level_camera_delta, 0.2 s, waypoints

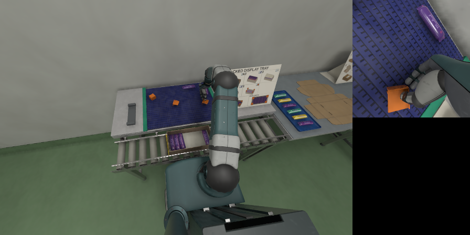R 232 721 677, 21 85 -48, -26 52 81, 18, tips 15 30 124, 21 63 125, 4 64 125. Base. Head -7 56. Camera 1610, 0 83 56, 100 0 0

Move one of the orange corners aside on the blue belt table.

R500499500500500500492t500504500i500497500m500495500 B500500500
